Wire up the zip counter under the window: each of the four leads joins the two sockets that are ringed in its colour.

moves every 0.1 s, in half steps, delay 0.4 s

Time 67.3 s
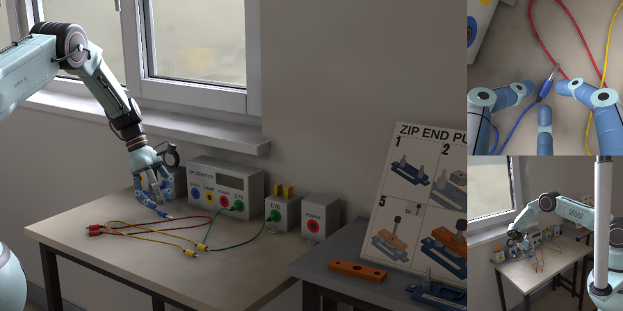C517 R443650636536589472430506429029t500478647i519511647m480511647e401539589

R496516494500518500500
R498518496500510500500
R500520498500504500500
R498522500
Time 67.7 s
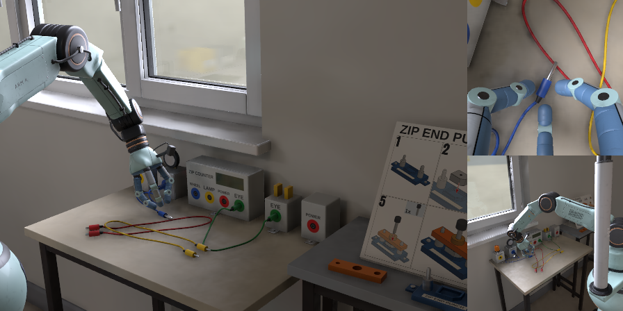C517 R442651636534589470425507435028t500478647i519511647m481511646e401540589

R500522500
R500524500
R500526498t500505500i495497500m500499502
R502524496
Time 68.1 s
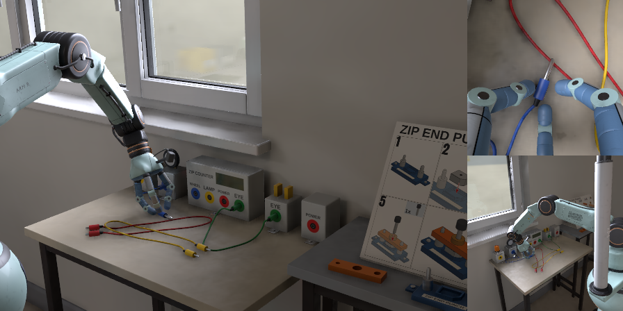C517 R442655635532589468420507440028t500478647i519511647m481511646e402544590

R502520496m495501505
Rt500505500i495497499m495499504
R500518494t500505500i495497500m496499504
Rt500505500m496499504
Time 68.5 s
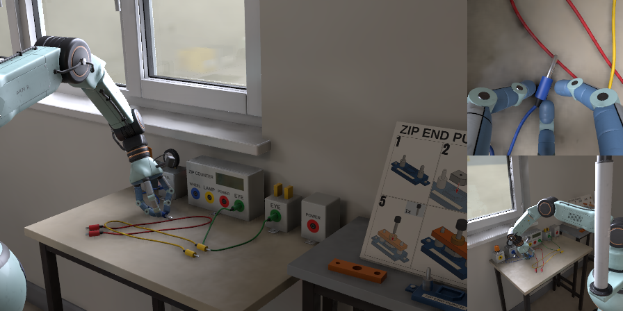C517 R441658636532589469420507440019t500479647i517510647m491508642e402547591

R500520494t500506499i496497500m497498503
Rt500507497i492495496m500497500
Rt500520489i476486482m515488488
R498518492t500531479i465480466m527481473
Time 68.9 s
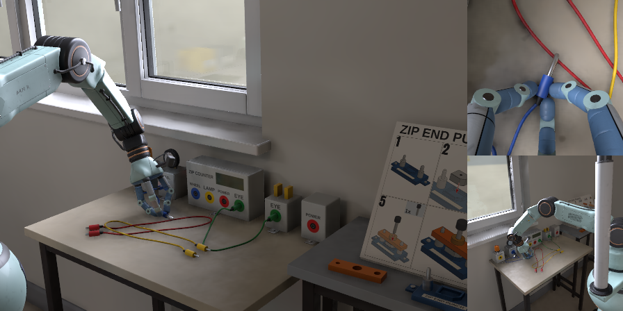C517 R442657636533589469420509440012t500482647i512507647m493507643e402547591

R498514492t500534476i464479462m530480468
R498500494i466479464
R498484494t500532478m529480469
R500470496
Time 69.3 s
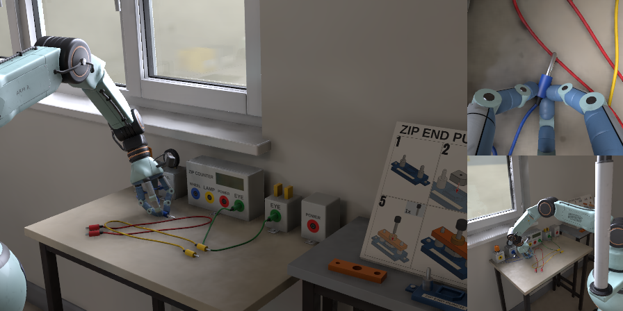C517 R442658636533589469420509440006t500483646i507506645m495506643e402547591

R498468498t500527483i472480472m525482476
R500480500t500523487i476483478m520485482
R500494500
hold
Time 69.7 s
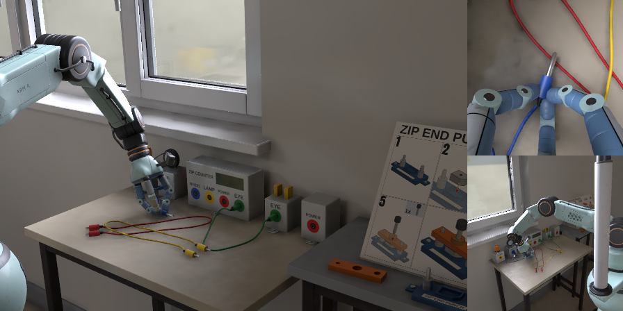C517 R442656635532589468420507440005t500485645i506507645m495506643e402546591

hold
R500490500500488500500
R504480500498472498500
R508480498498456498500
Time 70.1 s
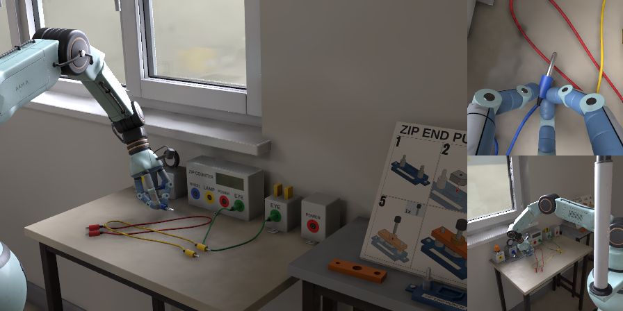C517 R442652635532589468420507440005t500485645i506506645m495506643e402542590

R512486497496440500500
R516488495494428500500
R518492495492420500500t500525485i474482476m522484480
R520496495492416502500t500528483i471480472m525482476
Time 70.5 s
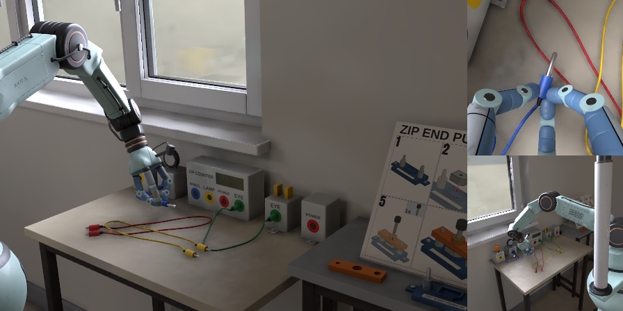C517 R442649635537589472430507429005t500485645i506506645m495506643e401539589

R524500495492414504500t500530480i468479467m528480472
R526502497492416504500t500532478i467478464m529480469
R526504497494418504500
R524506499496426504500
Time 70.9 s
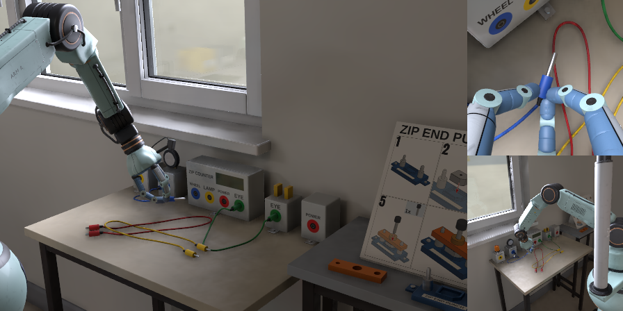C517 R446647635547588492477503403005t500485645i506506645m495506643e400528585

R522508501498436504500
R520506505498454502500
R516506507500470500500
R508504504502484500500t500529481i469479468m527481473
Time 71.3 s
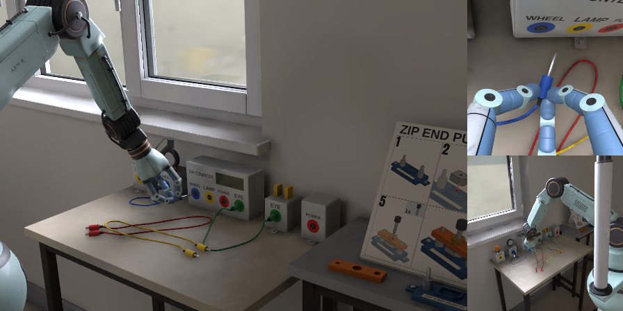C517 R451648635543589516539498408005t500485645i506507645m495506643e405521579

Rt500524485i474482476m522484480
Rt500523487i476483478m520485482
hold
hold
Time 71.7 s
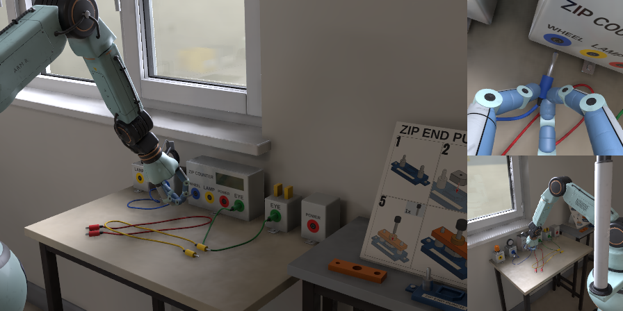C517 R455649636536589528566497425005t500486645i506507645m495506643e411521576

R506500506498500500500
R507502510
R507502510498500502500
R507500510
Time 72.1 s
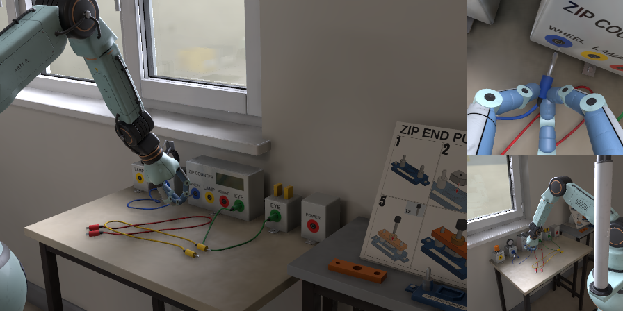C517 R455649636535589528566498425005t500485645i506507645m495506643e411521576

R509500513
R509500513
R508500508
hold
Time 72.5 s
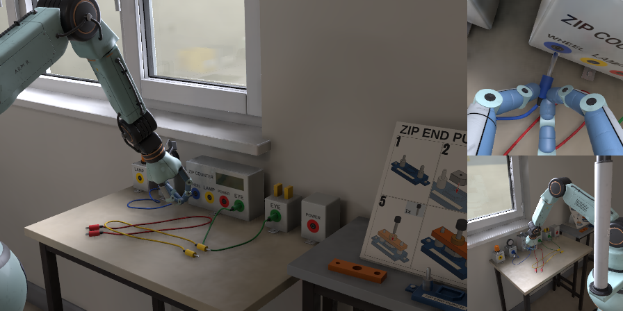C517 R456649638535590527566497425005t500485645i506507645m495506643e412522576

hold
hold
R506500506
R511500515
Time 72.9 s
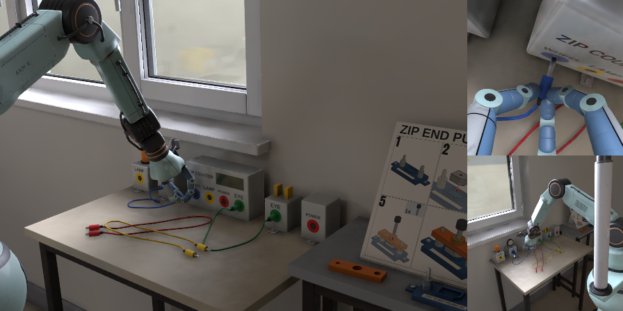C517 R458649640535590527566497425005t500485645i506507645m495506643e412524577

R515500517
R515500519t500526484i473481474m524482478
R515502519t500529481i470479469m527481473
R515500519t500531478i468477465m530479469
R519502523
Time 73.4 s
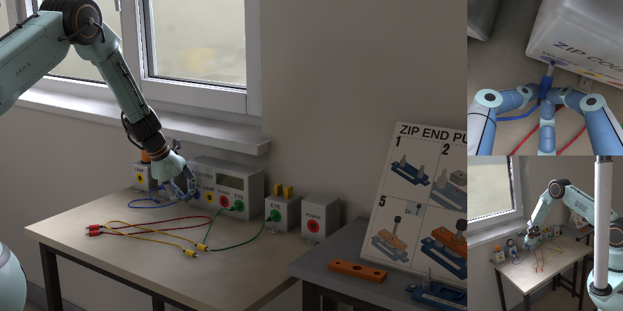C517 R459649642535590527566497425005t500485645i505507645m494507643e413525577

R521504525
hold
R511504513
hold
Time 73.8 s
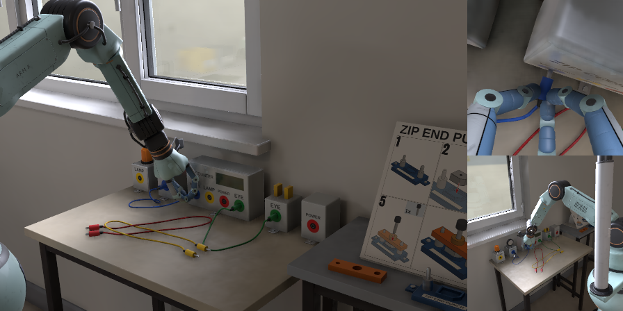C517 R460649643534590527566497425005t500486645i504507644m494507643e413527578

hold
R508504506t500530480i469478466
R504502504t500522486i477483477m522483480
R504502502t500506497i496494494m504494496
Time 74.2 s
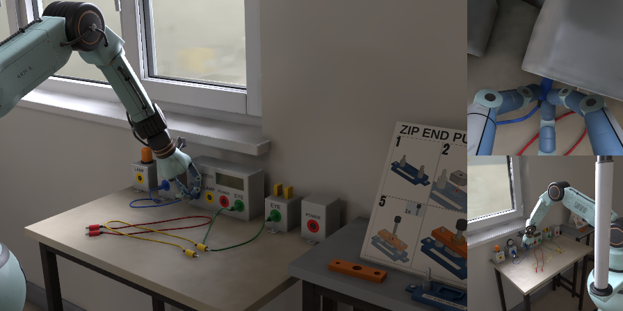C517 R462649645535590527566497425005t500487644i504508644m494507643e414528578

R502502500t500493502i512503502m489503503
R502500500t500492502i515504502m486504504
R500500500t500492502i516504503m484504504
R498500498i513504503
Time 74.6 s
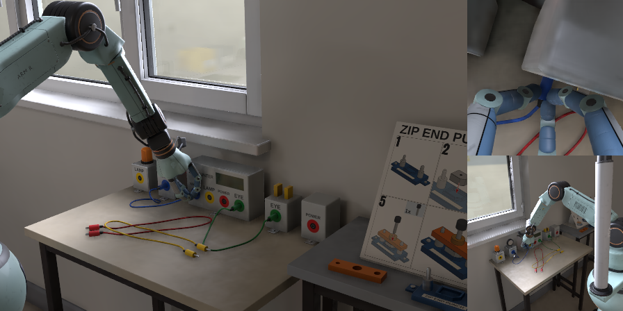C517 R462649645535590527567497425005t500486644i504508644m494507643e414527578

R498498498t500499500i513503503m497501501
R496492496i512503503m501500500
R493484490500502500500i512502503
R487478475498508502500
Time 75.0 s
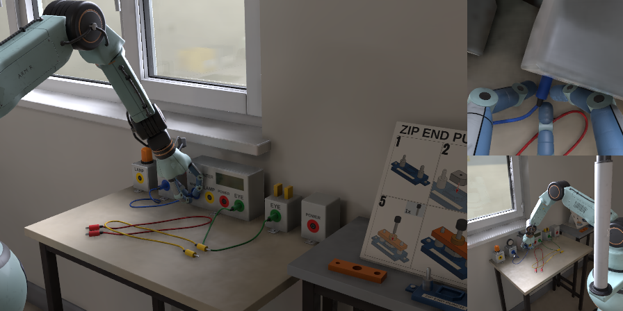C517 R462649645535590527566497425021t500479646i512509644m483510646e414527578

R484476459498516506500m501500500
R486478435500532508500i496499499
R491482413499550510500i493499499
R498488398500566508500i493498499
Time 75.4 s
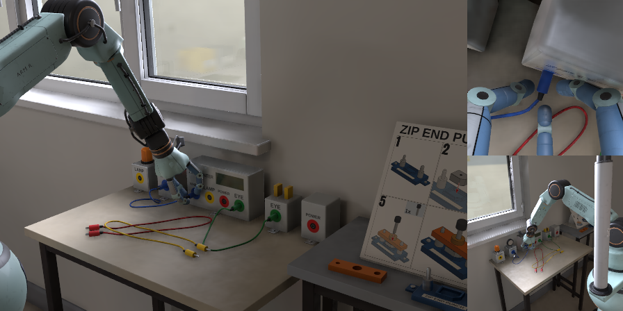C517 R461648643535590527566497425031t500478647i522512647m480511647e413525577

R504492386500576506500
R511498382500580504500
R513502381500584500500
R515510381500586496500
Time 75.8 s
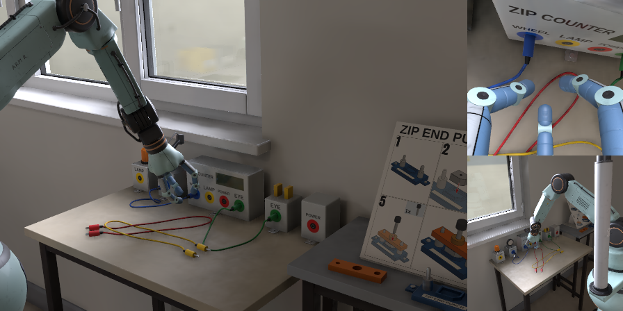C517 R458643630535592519547500412031t500478647i523512647m481511647e411516572

R517514383500586492500
R516518395499580488500
R515522413499570486500
R512524439497552488500
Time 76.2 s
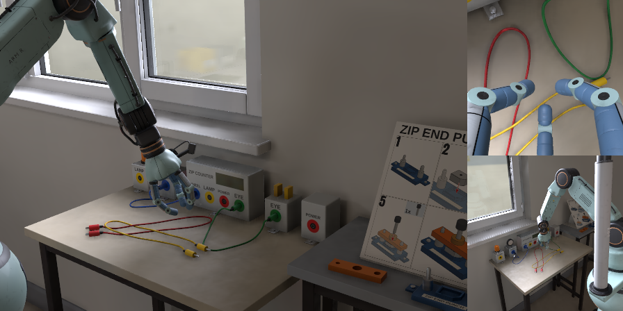C517 R460642604537593498490502401029t500478646i519511647m481511647e413510567

R506524462496534492500
R503516484498516496500
hold
R500500500
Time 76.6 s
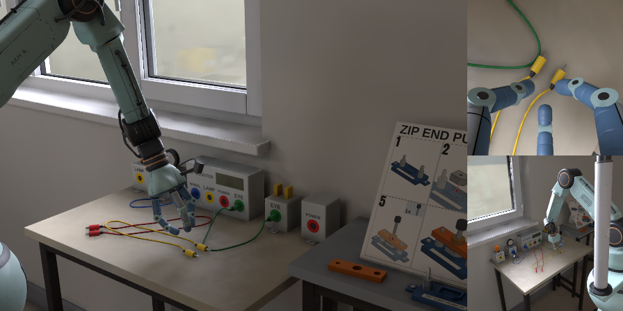C517 R464646581536590477437506423029t500478646i519511647m481511647e418512564

hold
R500502500
R502512498500498502500
R502522494
